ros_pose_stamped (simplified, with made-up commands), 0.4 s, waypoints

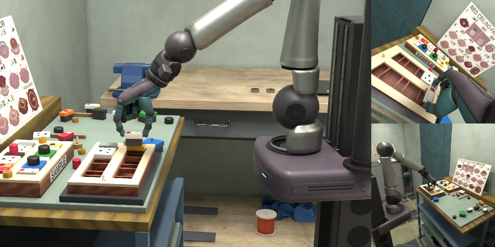R 467 8 110, 0 0 -100, 98 -18 0, 24, tips 15 19 124, 16 73 125, 7 45 63, -10 42 56, -22 42 51. Base. Camera 509 1387 547, -12 -95 -29, -99 12 0
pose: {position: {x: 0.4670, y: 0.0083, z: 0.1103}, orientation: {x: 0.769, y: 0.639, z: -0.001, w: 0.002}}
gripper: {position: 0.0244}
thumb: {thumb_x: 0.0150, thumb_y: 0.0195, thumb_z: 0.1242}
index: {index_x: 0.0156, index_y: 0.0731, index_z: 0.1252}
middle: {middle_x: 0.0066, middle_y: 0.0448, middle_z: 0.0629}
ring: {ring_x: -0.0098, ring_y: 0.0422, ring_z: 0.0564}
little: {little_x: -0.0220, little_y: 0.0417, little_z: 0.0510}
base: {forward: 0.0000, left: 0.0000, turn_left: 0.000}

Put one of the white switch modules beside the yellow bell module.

pose: {position: {x: 0.4672, y: 0.0125, z: 0.1077}, orientation: {x: 0.779, y: 0.627, z: -0.002, w: 0.002}}
gripper: {position: 0.0089}
thumb: {thumb_x: 0.0159, thumb_y: 0.0367, thumb_z: 0.1210}
index: {index_x: 0.0174, index_y: 0.0564, index_z: 0.1212}
ring: {ring_x: -0.0099, ring_y: 0.0424, ring_z: 0.0562}
little: {little_x: -0.0217, little_y: 0.0418, little_z: 0.0509}
base: {forward: -0.0001, left: -0.0001, turn_left: 0.000}
